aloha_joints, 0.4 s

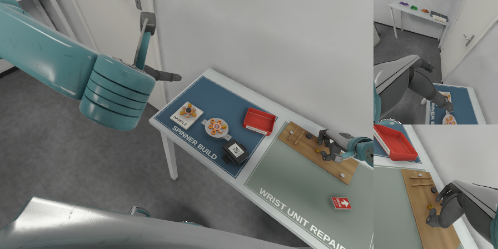R joints 17 51 -27 85 43 -42 15, 485 -413 23, 0 0 -100, 100 4 0, 14, tips 17 27 106, 17 67 108, 6 44 74. L joints 99 34 -98 144 -132 115 24, 420 143 336, 72 -36 -59, -23 -93 29, 96, tips 15 12 123, 21 -106 124, 4 -106 125. Torso joints 382. Base. Camera 114 12 626, 54 10 -83, 18 -98 0
[1.734, 0.591, -1.710, 2.513, -2.297, 2.008, 0.422, 1.00, 0.015, 0.012, 0.123, 0.021, -0.106, 0.124, 0.004, -0.106, 0.125, 0.292, 0.897, -0.474, 1.480, 0.758, -0.729, 0.268, 0.14, 0.017, 0.027, 0.106, 0.017, 0.067, 0.108, 0.006, 0.044, 0.074, 0.382, 0.000, 0.000, 0.000]

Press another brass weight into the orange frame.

[1.734, 0.592, -1.710, 2.513, -2.297, 2.008, 0.422, 1.00, 0.015, 0.012, 0.123, 0.021, -0.106, 0.124, 0.004, -0.106, 0.125, 0.295, 0.865, -0.485, 1.446, 0.733, -0.707, 0.265, 0.07, 0.017, 0.030, 0.106, 0.017, 0.060, 0.108, 0.006, 0.044, 0.074, 0.382, 0.000, 0.000, 0.000]
